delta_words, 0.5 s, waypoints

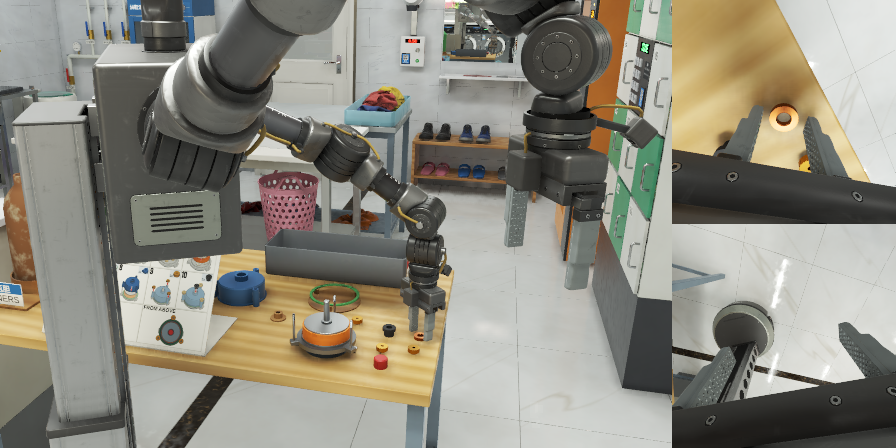R 223 259 649, 0 100 0, 26 0 -96, 110. L 205 744 1374, 0 100 0, 52 0 -86, 44. Base. Camera 765, 0 33 94, 100 -1 0

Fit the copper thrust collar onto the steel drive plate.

R right 0 L down 6 tipaway 0 close 40 B500500500
